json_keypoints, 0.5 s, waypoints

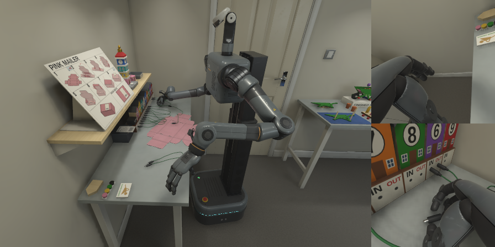R 463 -578 3, 44 14 -89, 19 -98 -6, 13, tips 17 25 108, 26 66 109, 6 44 74, -13 41 69. L 386 524 174, 0 0 -100, -88 -47 0, 96, tips 17 13 122, 29 -106 123, 6 -107 125, -18 -107 121. Base. Camera 446 1035 743, -13 -85 -51, -99 15 0
{"right": {"points": [410.3, -594.6, 109.0, 460.3, -561.4, 3.8, 466.6, -593.8, 1.7], "thumb": [17.3, 25.4, 107.5], "index": [25.7, 65.7, 108.6], "middle": [5.6, 44.3, 74.4], "ring": [-13.1, 40.6, 68.9]}, "left": {"points": [386.0, 524.0, 294.3, 334.3, 497.2, 174.4, 436.9, 551.3, 174.2], "thumb": [16.9, 12.6, 122.0], "index": [29.1, -106.0, 123.5], "middle": [5.6, -106.9, 124.6], "ring": [-18.0, -107.0, 121.0]}, "base": [0.0, 0.0, 0.000]}

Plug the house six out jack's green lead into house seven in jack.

{"right": {"points": [382.1, -600.8, 144.3, 432.5, -568.2, 39.2, 438.5, -599.2, 37.3], "thumb": [17.2, 26.3, 107.4], "index": [25.4, 65.8, 108.6], "middle": [5.6, 44.3, 74.5], "ring": [-13.1, 40.6, 66.9]}, "left": {"points": [385.9, 523.9, 294.4, 334.3, 497.2, 174.5, 436.9, 551.2, 174.3]}}
